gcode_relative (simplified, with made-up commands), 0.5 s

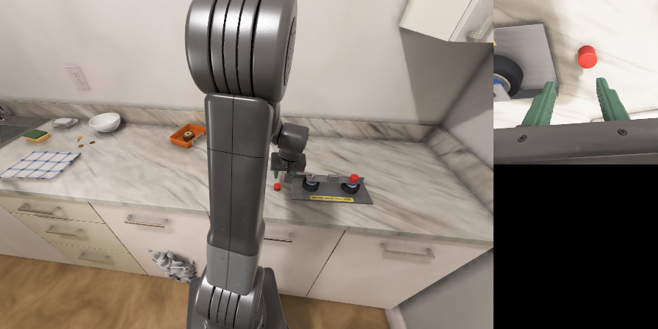R 430 -222 76, 31 -7 -95, 21 98 -1, 48. Base. Camera -86 -12 600, 75 -10 -66, -13 -99 0

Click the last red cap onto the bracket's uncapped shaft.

G91 G1 X3.2 Y13.3 Z-22.2
